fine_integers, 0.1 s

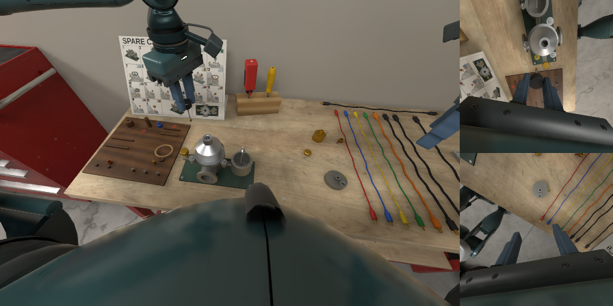R 366 -318 1099, -1 0 -100, 72 -69 0, 58. L 430 167 1065, 1 0 -100, -92 39 -1, 24. Base. Head 8 53. Camera 103 11 1318, 60 9 -80, 15 -99 0
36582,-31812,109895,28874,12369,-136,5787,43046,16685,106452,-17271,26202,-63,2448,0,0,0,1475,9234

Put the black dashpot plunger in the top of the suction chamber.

36588,-31828,109894,28877,12371,-125,5787,40974,12939,106552,-19807,24337,-57,1660,-1,-5,1,1473,9234
